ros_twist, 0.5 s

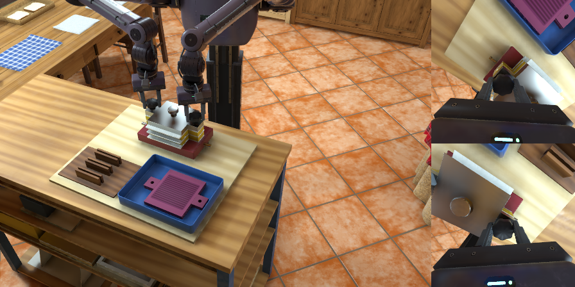R 392 -217 150, 0 0 -100, 27 -96 0, 42. L 454 -49 150, 0 0 -100, 27 -96 0, 42. Base. Camera 1584 166 1052, -74 -10 -67, -11 99 -2

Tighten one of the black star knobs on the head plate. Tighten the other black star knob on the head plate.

right_twist: {linear: {x: -0.001, y: 0.000, z: 0.000}, angular: {x: 0.00, y: 0.00, z: -2.07}}
right_gripper: {position: 0.031}
left_twist: {linear: {x: 0.000, y: 0.000, z: -0.001}, angular: {x: 0.00, y: 0.01, z: -2.06}}
left_gripper: {position: 0.031}
cmd_vel: {linear: {x: 0.000, y: 0.000}, angular: {z: 0.000}}
